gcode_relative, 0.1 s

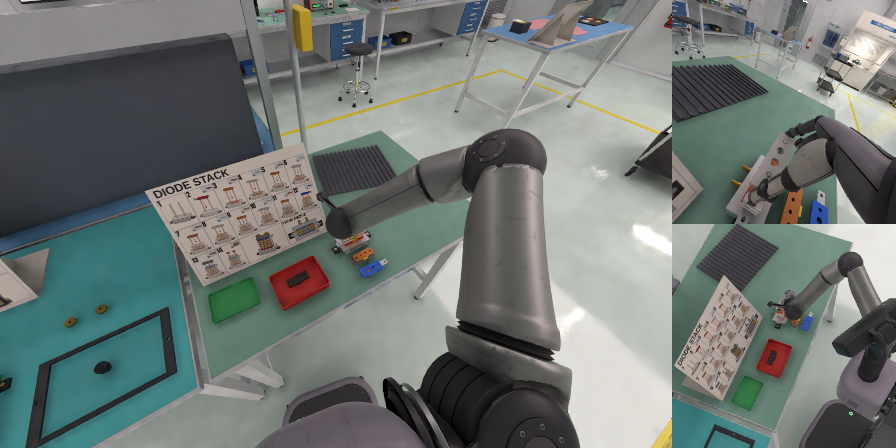R 529 -214 123, 46 7 -89, 19 -98 2, 56, tips 13 -8 104, 13 85 105, 6 38 53, -9 36 47. Base. Head -18 52. Camera 122 -25 674, 58 -19 -79, -31 -95 0

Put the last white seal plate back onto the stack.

G91 G1 X0.4 Y-0.1 Z-0.8 A0.0 B0.0 C0.0 S41.0
